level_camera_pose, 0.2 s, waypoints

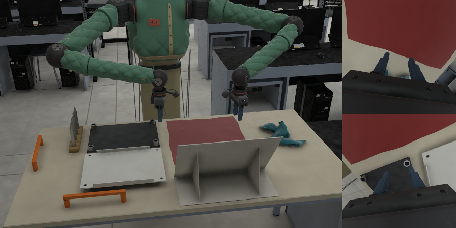R -74 876 1670, 0 100 0, -3 0 -100, 49. L 316 876 1667, -1 100 0, -23 0 97, 49. Base. Camera 1029, -1 46 89, 100 2 0
R481719668500600500497500400049 L579719667499600500477500597049 B500500500

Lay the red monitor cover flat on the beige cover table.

R494736665499600500509500400049 L588736674500600500488500599049
